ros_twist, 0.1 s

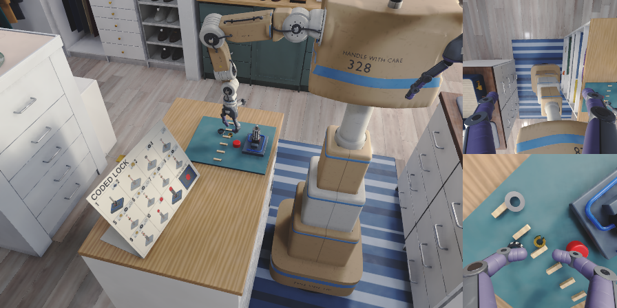R -33 -528 51, 0 0 -100, 67 74 0, 34, tips 0 -26 130, 0 25 131. L 396 82 616, 1 0 -100, 0 -100 0, 126, tips 0 75 146, 0 -74 147. Base. Camera 1119 -258 1062, -69 -16 -70, -22 98 -1

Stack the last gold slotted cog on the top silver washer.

right_twist: {linear: {x: -0.009, y: -0.002, z: -0.044}, angular: {x: 0.00, y: 0.00, z: 0.00}}
right_gripper: {position: 0.034}
right_thumb: {thumb_x: 0.000, thumb_y: 0.000, thumb_z: 0.000}
right_index: {index_x: 0.000, index_y: 0.000, index_z: 0.000}
left_twist: {linear: {x: 0.000, y: 0.000, z: 0.000}, angular: {x: 0.00, y: 0.00, z: 0.00}}
left_gripper: {position: 0.126}
left_thumb: {thumb_x: 0.000, thumb_y: 0.000, thumb_z: 0.000}
left_index: {index_x: 0.000, index_y: 0.000, index_z: 0.000}
cmd_vel: {linear: {x: 0.000, y: 0.000}, angular: {z: 0.00}}
